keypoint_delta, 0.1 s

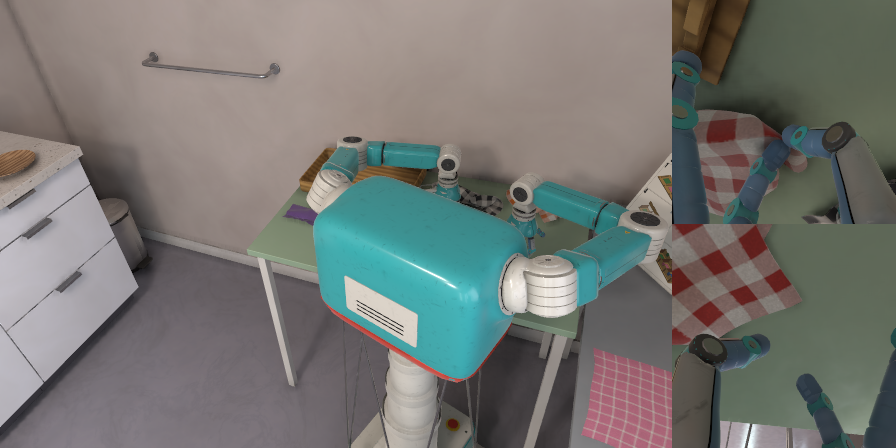R 430 1015 1090, 1 100 -1, 50 -1 -86, 32, tips 0 -23 123, 96 0 109, 0 23 123, -96 0 109. L 264 1040 1303, 0 100 -1, -78 1 63, 0, tips 0 8 121, 76 0 122, 0 -3 118, -75 0 122. Base. Camera 1095, -6 62 78, 100 9 0

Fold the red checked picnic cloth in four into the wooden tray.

R501503507496501498502501502t500500501i500500500m500500500r500500500 L500500500t500473477i500500500m500531468r500500500 B500500500
